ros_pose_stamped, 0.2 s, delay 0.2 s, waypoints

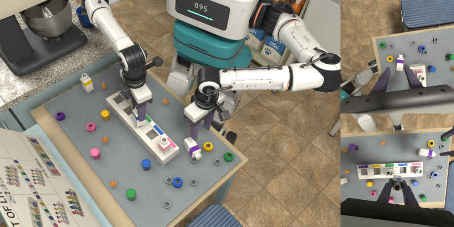R 505 -21 176, 0 -1 -100, 48 88 0, 33. L 440 183 148, 0 0 -100, 96 -29 0, 50. Base. Camera 951 377 1019, -49 -30 -82, -53 85 1
right_pose: {position: {x: 0.5046, y: -0.0210, z: 0.1763}, orientation: {x: 0.247, y: 0.969, z: -0.003, w: 0.002}}
right_gripper: {position: 0.0330}
left_pose: {position: {x: 0.4402, y: 0.1831, z: 0.1476}, orientation: {x: -0.804, y: -0.595, z: 0.001, w: 0.000}}
left_gripper: {position: 0.0500}
base: {forward: 0.0000, left: 0.0000, turn_left: 0.000}

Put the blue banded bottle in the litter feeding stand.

right_pose: {position: {x: 0.4930, y: 0.0130, z: 0.1493}, orientation: {x: 0.188, y: 0.982, z: -0.003, w: 0.002}}
right_gripper: {position: 0.0271}
left_pose: {position: {x: 0.4403, y: 0.1849, z: 0.1471}, orientation: {x: -0.804, y: -0.595, z: 0.000, w: 0.000}}
base: {forward: -0.0007, left: 0.0000, turn_left: 0.000}
